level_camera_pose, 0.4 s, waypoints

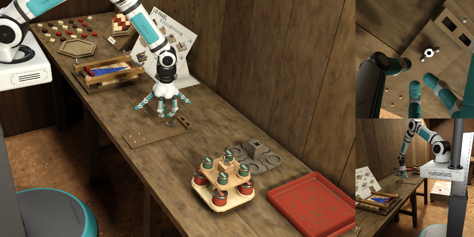R -6 946 1446, 0 100 0, 27 0 -96, 27, tips 0 -22 146, 113 -36 130, 12 18 146, -12 17 147, -109 -36 132. Base. Camera 1827, 3 56 83, 100 -5 0
R498737611500600500527500404027t500500500i500500500m500500500r500500500l500500500 B500500500

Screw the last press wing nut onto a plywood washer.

R506747611500600500527500404027i500500499l496499496
